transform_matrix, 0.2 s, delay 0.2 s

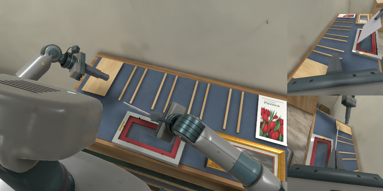R 512 -14 190, 47 57 -67, 87 -15 47, 1. L 668 264 152, 34 -68 -64, -90 -44 0, 0. Base. Camera -16 -173 1004, 59 22 -78, 34 -94 -1
right matrix: -0.166 0.868 0.467 0.512 0.806 -0.154 0.572 -0.014 0.569 0.471 -0.674 0.190; gripper: 0.001
left matrix: 0.285 -0.896 0.341 0.668 -0.578 -0.444 -0.685 0.264 0.765 -0.002 -0.644 0.152; gripper: 0.000
base: 0.000 0.000 0.000

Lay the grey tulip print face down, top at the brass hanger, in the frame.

right matrix: -0.295 0.832 0.470 0.505 0.832 -0.018 0.555 -0.007 0.471 0.554 -0.687 0.158; gripper: 0.000
left matrix: 0.284 -0.896 0.341 0.668 -0.578 -0.444 -0.685 0.265 0.765 -0.002 -0.644 0.153
